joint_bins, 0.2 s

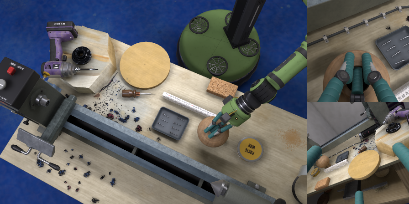R joints 4 13 -9 138 -127 57 -21, 455 -23 1122, 62 78 -7, 78 -63 -1, 102. L joints 83 101 -109 83 -67 12 10, 443 670 980, 77 20 -60, 51 -76 40, 14. Torso joints 785. Camera 637 826 1991, -4 -31 -95, -95 32 -6

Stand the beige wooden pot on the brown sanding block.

128 128 128 128 128 128 128 255 129 140 146 143 92 146 161 0 129
